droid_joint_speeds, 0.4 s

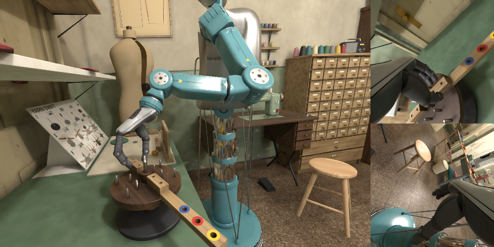R joints -41 30 -11 117 -141 97 13, 2 -254 0, 3 28 -96, -100 -4 -4, 96, tips 15 -12 123, 21 106 124, 4 106 125. L joints -31 26 37 117 9 -72 35, 221 585 132, -13 14 -98, -62 -78 -3, 29, tips 15 -25 125, 24 -69 126, 6 -68 125. Torso joints 458. Base. Camera -15 970 329, 23 -94 -24, -97 -23 -5

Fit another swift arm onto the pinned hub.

[0.01, 0.00, -0.01, -0.02, 0.00, -0.01, -0.01, 0.00, 0.000, 0.000, 0.000, 0.000, 0.000, 0.000, 0.000, 0.000, 0.000, 0.07, 0.28, 0.18, 0.35, 0.31, -0.57, 0.01, 0.70, 0.000, 0.000, 0.000, 0.000, 0.000, 0.000, 0.000, 0.000, 0.000, 0.004, 0.000, 0.000, 0.000]
